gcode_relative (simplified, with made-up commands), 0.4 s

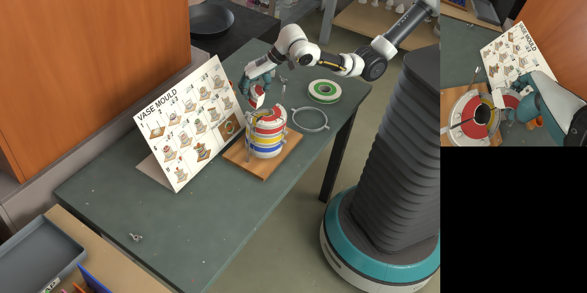R 631 -240 235, 3 0 -100, 96 -28 3, 37, tips 15 20 124, 24 72 126, 6 72 125, -10 43 56, -22 42 51. Base. Camera 1175 745 1148, -27 -64 -72, -92 39 0

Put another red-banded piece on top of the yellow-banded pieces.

G91 G1 X14.7 Y22.7 Z-12.2 A0.4 B0.1 C1.5 S22.6
